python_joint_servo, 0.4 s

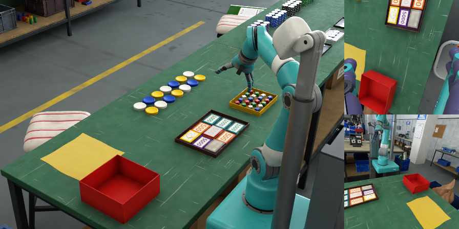R joints 34 -26 106 -23 82 111, 283 -150 1221, 42 -28 -86, -90 -26 -36, 106, tips 0 -63 122, 10 62 123, -10 62 123. Torso joints 546. Camera -377 1201 1973, 48 -71 -52, -82 -57 2
arm.servo_j([0.590, -0.451, 1.856, -0.408, 1.425, 1.938])
arm.gripper.move(0.106)
arm.move_thumb(0.000, -0.063, 0.122)
arm.move_index(0.010, 0.062, 0.123)
arm.move_middle(-0.010, 0.062, 0.123)
torso.move(0.546)

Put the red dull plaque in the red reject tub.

arm.servo_j([0.722, -0.438, 1.994, -0.200, 1.207, 1.685])
arm.gripper.move(0.080)
arm.move_thumb(0.000, -0.047, 0.122)
arm.move_index(0.010, 0.045, 0.123)
arm.move_middle(-0.010, 0.045, 0.123)
